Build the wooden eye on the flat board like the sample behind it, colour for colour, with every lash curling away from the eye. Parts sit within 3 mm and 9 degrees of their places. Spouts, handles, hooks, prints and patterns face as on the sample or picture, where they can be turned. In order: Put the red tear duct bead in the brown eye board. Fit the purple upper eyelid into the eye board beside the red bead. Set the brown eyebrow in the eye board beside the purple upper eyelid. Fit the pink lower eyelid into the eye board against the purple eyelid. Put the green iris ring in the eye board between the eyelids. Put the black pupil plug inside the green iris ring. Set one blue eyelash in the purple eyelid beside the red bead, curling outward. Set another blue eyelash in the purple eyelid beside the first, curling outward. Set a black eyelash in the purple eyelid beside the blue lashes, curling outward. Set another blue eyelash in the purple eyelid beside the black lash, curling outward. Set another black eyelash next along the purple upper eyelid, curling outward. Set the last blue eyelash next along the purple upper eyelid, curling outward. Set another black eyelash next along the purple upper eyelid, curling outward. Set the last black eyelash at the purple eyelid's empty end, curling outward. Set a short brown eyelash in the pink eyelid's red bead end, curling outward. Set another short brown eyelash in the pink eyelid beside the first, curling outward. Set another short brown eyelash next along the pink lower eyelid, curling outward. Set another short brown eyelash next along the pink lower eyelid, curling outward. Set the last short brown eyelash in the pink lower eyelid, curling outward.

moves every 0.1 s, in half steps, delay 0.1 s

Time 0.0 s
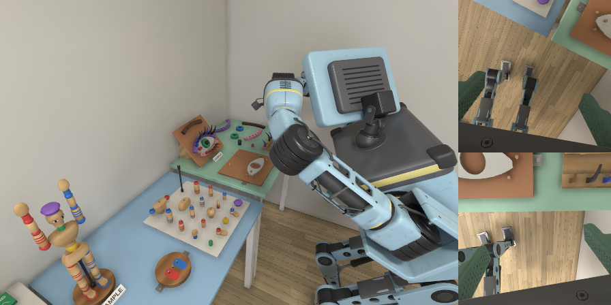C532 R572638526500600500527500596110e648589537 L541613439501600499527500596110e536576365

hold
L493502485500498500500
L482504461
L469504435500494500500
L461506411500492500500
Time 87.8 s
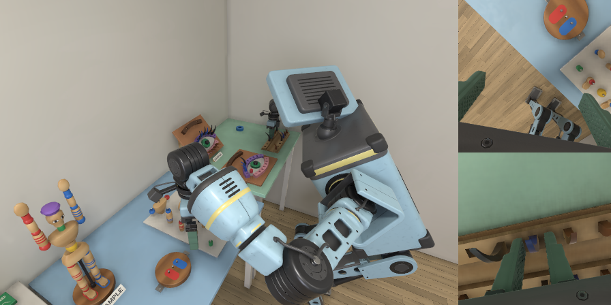C532 R568687587500600500547500588019e643636569 L474631353500600500492500600110e528610310

R500498500
hold
R500496500
R500474500
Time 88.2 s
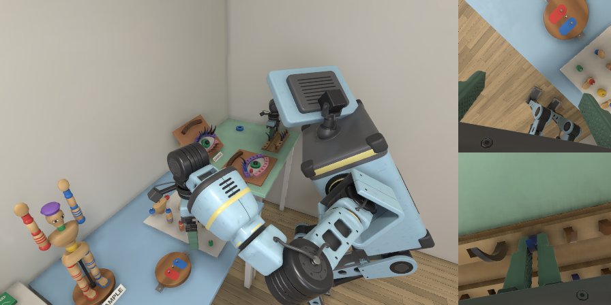C532 R568686587500600500547500588008e643636569 L474631353500600500492500600110e528610310

R500448500
R497428497500498500500
R492422487
R475434460
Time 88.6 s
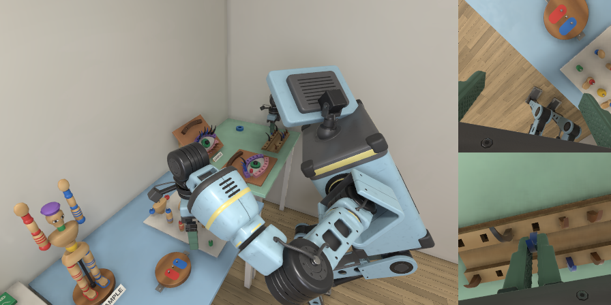C532 R568672586500600500546500589008e641634570 L474631353500600500492500600110e528610310

R459454434500498500500
R446476415500496500500
R439492404500496500500
R437504399
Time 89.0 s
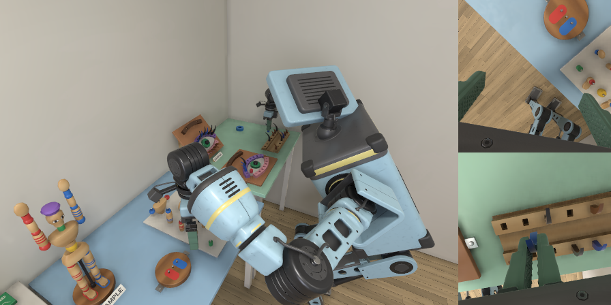C532 R557666568500600501544499590008e632624572 L474631353500600500492500600110e528610310

R437510397500496500500
R437512397497496501500e425444498
R437512399497496501500e414450493
R435512398e406450486
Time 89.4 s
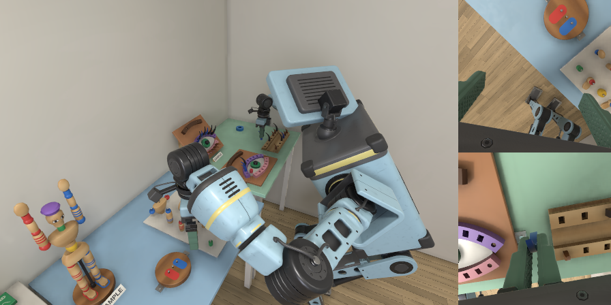C532 R543668546501600501542499591008e615612571 L474631353500600500492500600110e528610310

R435510396499496502500e402452478
R435512396499496502500
R437518399497496501500
R440528408
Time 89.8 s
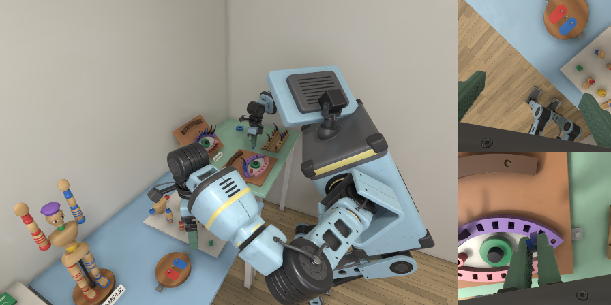C532 R529671523501600501540499592008e593602565 L474631353500600500492500600110e528610310

R448534422499498502500
R465538446499498502500e441506474
R482536473
R492522491
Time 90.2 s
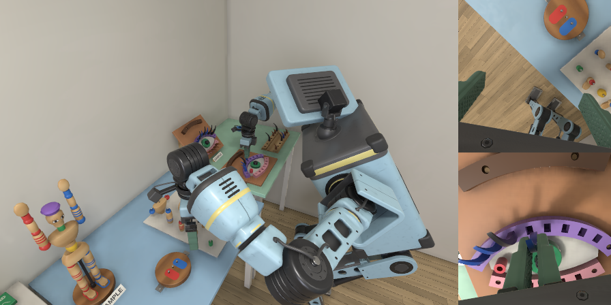C532 R522679511500600501538499592008e579601558 L474631353500600500492500600110e528609310

hold
hold
hold
R500502500
R500506500500498500500
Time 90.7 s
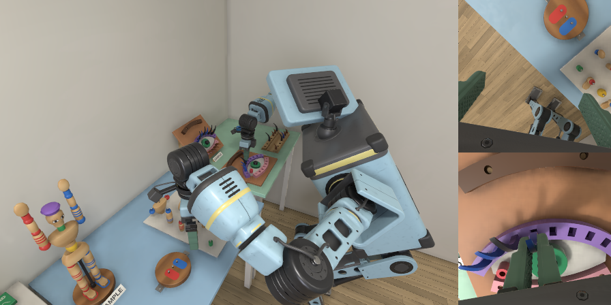C532 R522679511500600500539500592008e578602558 L474631353500600500492500600110e528609310

R500510500
R500510500
R500510500
R500512500
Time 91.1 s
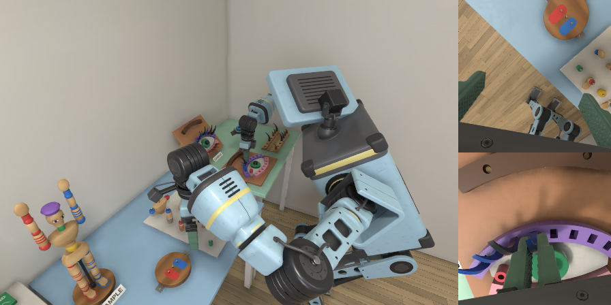C532 R522681511500600500538500593008e578602558 L474631353500600500492500600110e528609310

R500512500
R500512500
R499514502
R499516502
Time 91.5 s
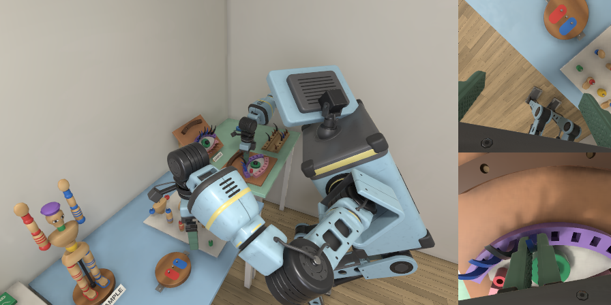C532 R522684511500600500538500593008e577603558 L474631353500600500492500600110e528609310

R500516500
R500500500
hold
hold
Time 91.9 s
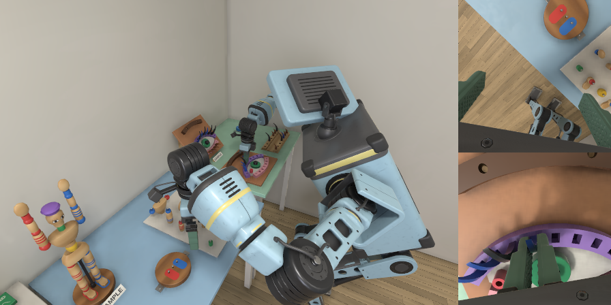C532 R521684511500600500538500593008e577603558 L474631353500600500492500600110e528609310

hold
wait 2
R500500500500500500510
R500500500500500500504
R500498500
